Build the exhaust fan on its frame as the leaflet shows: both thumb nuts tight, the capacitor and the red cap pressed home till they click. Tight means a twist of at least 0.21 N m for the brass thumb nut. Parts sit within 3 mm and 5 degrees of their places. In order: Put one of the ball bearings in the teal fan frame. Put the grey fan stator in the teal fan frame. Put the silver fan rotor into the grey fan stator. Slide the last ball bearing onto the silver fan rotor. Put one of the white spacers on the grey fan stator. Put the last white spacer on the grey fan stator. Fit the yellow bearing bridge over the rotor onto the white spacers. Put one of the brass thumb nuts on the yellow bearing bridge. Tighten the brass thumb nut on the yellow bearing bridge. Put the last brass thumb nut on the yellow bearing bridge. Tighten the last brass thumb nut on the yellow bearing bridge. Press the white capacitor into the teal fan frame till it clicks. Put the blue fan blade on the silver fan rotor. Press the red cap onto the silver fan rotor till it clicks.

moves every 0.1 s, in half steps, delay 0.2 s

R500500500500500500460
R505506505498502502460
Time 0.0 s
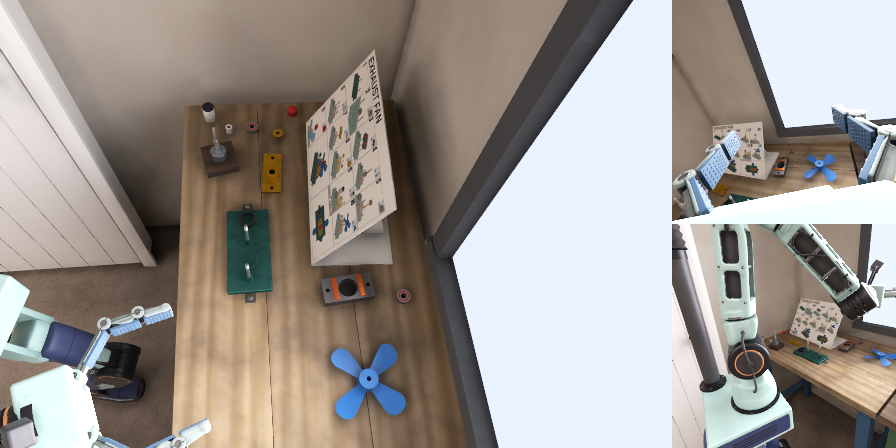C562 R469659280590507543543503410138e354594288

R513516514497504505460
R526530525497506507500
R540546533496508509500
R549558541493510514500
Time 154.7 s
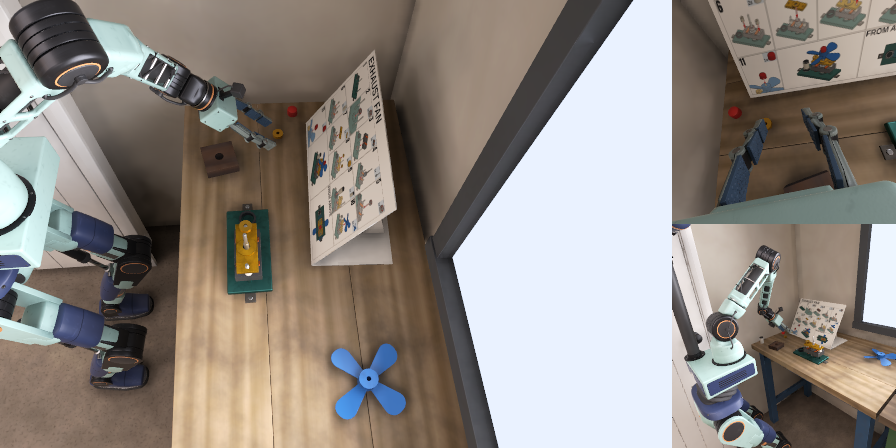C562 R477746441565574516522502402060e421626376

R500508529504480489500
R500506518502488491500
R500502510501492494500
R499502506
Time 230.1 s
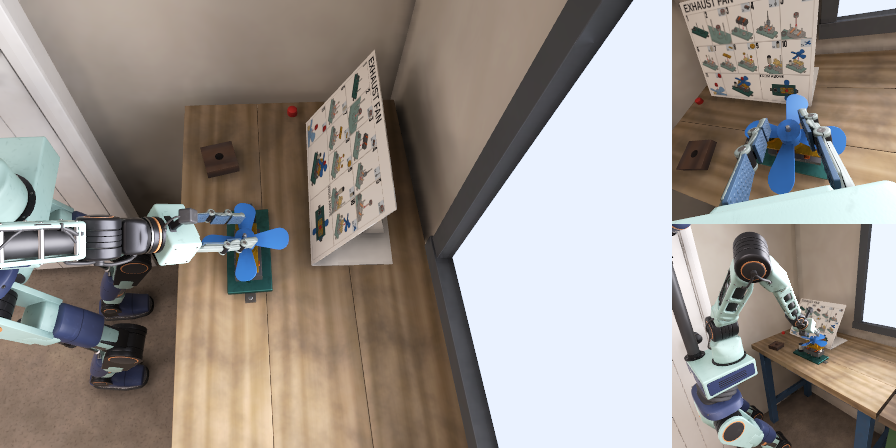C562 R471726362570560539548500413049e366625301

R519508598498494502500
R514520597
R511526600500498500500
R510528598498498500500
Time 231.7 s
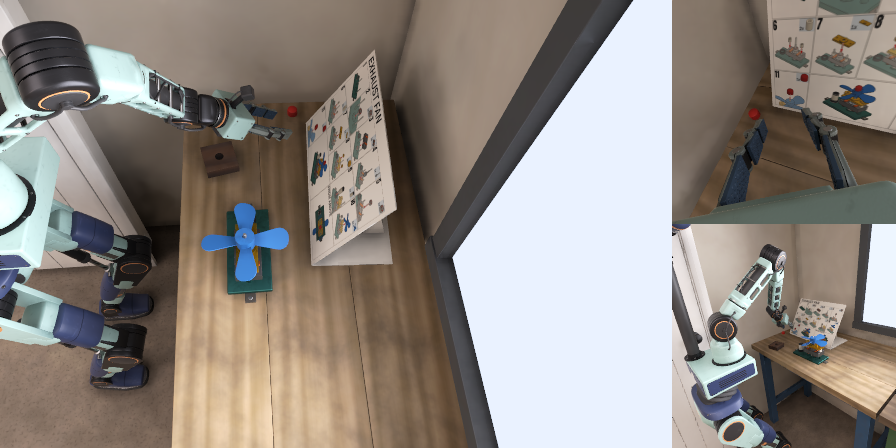C562 R484742446563565543556500417060e421626368

R505520571498494502500e508524556
R506516556498494502500
R504510538
R503506522
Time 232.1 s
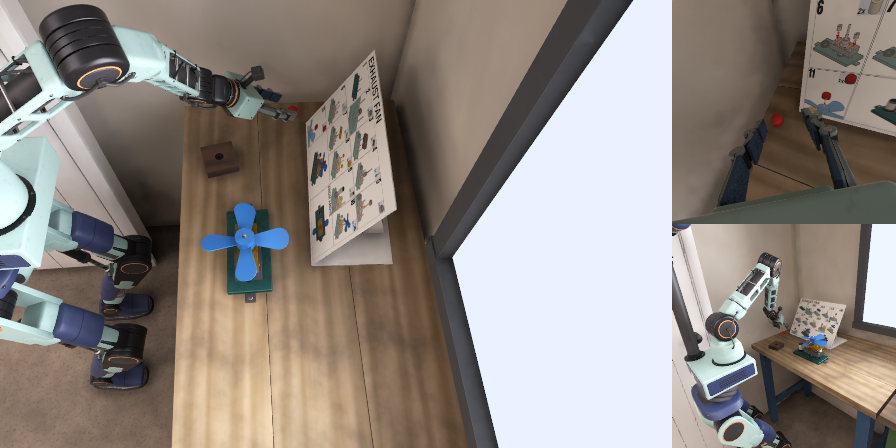C562 R487747464560567544559500419060e425632383

R500502510
hold
hold
R507510505500498502490
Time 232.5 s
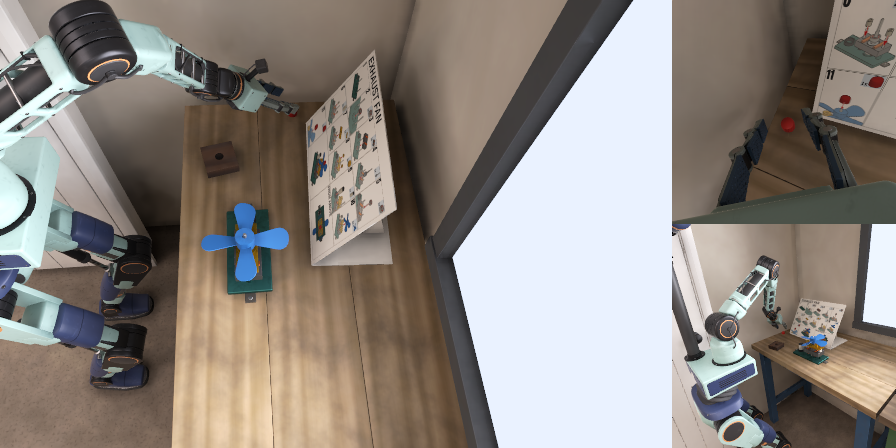C562 R487749470559567544560500420060e425634387

R514520509
R517528511500500500500
R515530511
R510530508
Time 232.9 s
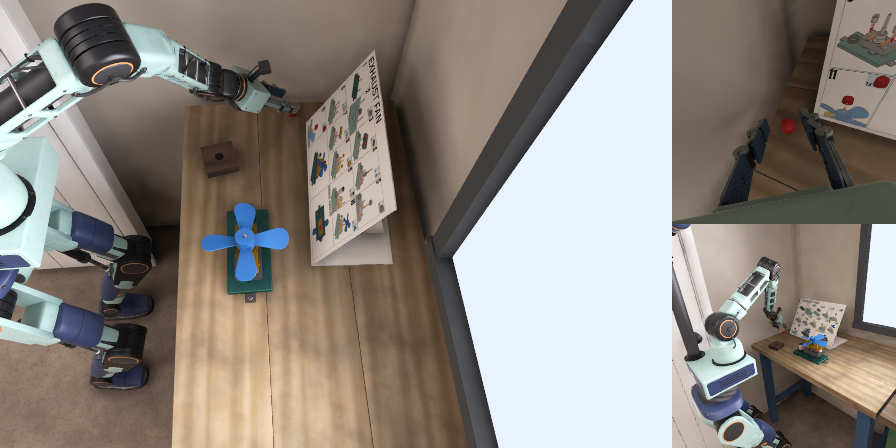C562 R489751471558568545561501421049e426637388

R507528503
R502524502
R502518502
R500510500
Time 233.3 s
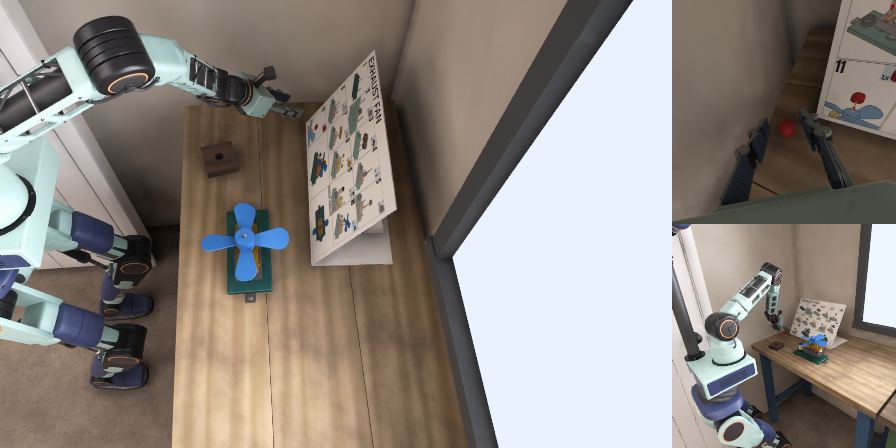C562 R491758473558568545561500420050e430643390

hold
hold
R500500500500500500463
hold
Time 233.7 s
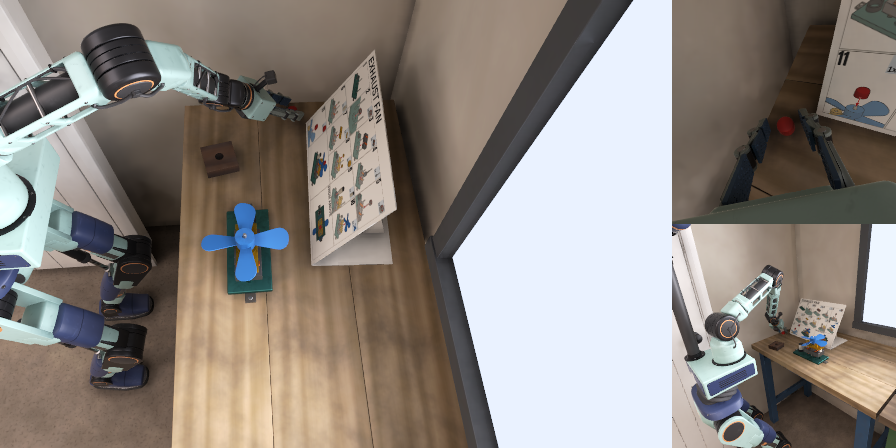C562 R491760473558568545561500420050e431645390

hold
hold
hold
hold
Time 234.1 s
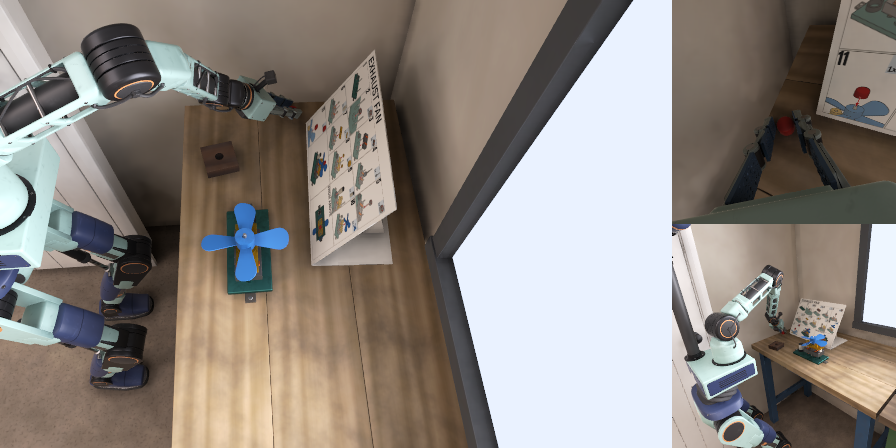C562 R491760473558568545561500420027e431645390

hold
hold
hold
hold
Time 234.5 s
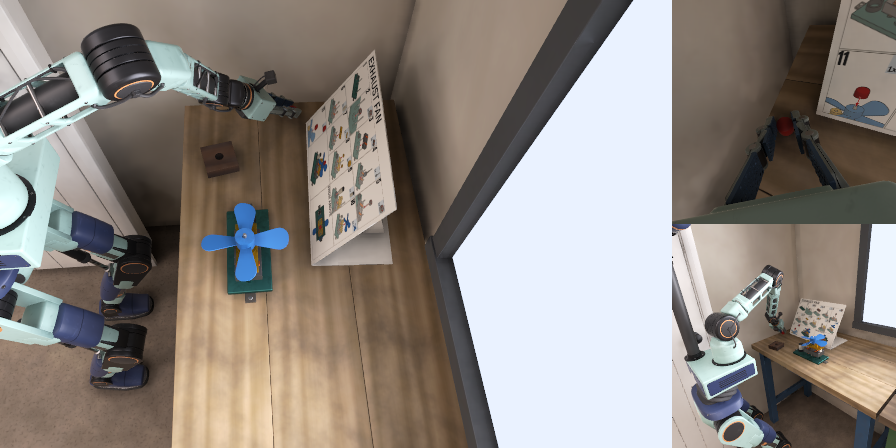C562 R491760473558568545561500420026e431645390

R500484500
R499468496
R499460474500502500500
R498458449500504500500
R495456427500504500500
